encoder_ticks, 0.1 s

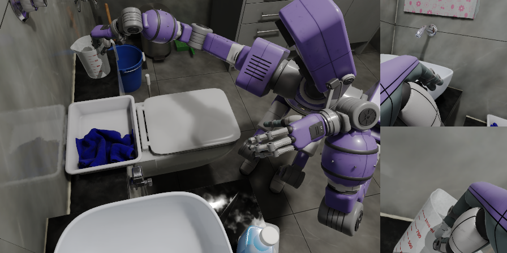R joints -10 71 85 84 41 -74 38, 366 -786 777, 10 -27 -96, 33 -90 28, 0, tips 16 39 124, 20 53 126, 5 50 125, -12 54 121. L joints 114 7 -27 141 39 -107 86, 468 -62 947, 25 -78 -57, -92 0 -40, 96, tips 15 12 123, 21 -106 124, 4 -106 125, -13 -107 122. Torso joints 101. Camera 871 -15 1466, -49 -31 -81, -58 82 4
1940,2854,3015,3004,2515,1203,2480,0,16,39,124,20,53,126,5,50,125,-12,54,121,3343,2127,1739,3650,2490,828,3027,96,15,12,123,21,-106,124,4,-106,125,-13,-107,122,101

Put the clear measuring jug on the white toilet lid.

1955,2856,3068,3013,2541,1145,2417,0,18,62,114,20,39,119,5,43,121,-12,52,121,3343,2126,1740,3651,2490,827,3028,96,15,12,123,21,-106,124,4,-106,125,-13,-107,122,101
